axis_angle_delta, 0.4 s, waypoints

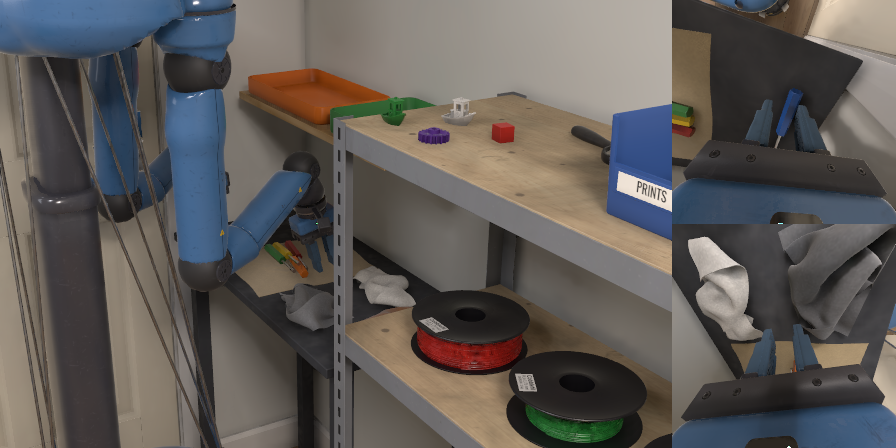R 399 -87 83, 24 0 -97, -97 3 -24, 27. L 336 354 49, 10 -1 -100, -9 100 -1, 33. Base. Camera -527 -1724 899, 47 81 -36, 86 -50 0

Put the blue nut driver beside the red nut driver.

right position: 0.0 0.0 0.0
left position: -0.5 1.1 -0.2; rotation: 0.16 0.07 -0.98 5.0
base: 0.0 0.0 0.0
